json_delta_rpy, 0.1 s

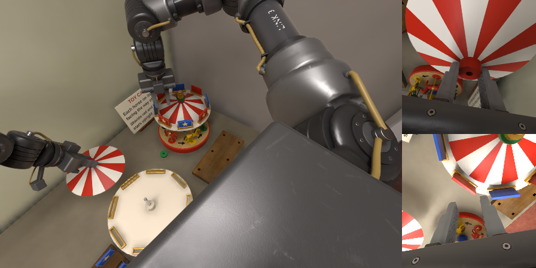R 551 -299 302, 0 0 -100, -48 -88 0, 32. L 585 7 208, 10 -40 -91, 97 23 1, 28. Base. Camera 103 -52 760, 43 -43 -80, -71 -71 0

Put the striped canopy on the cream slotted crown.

{"left": {"position": {"x": -10.8, "y": -2.8, "z": 26.4}, "rotation": {"roll": 0.5, "pitch": 0.3, "yaw": 1.3}, "grip": 0.19}}
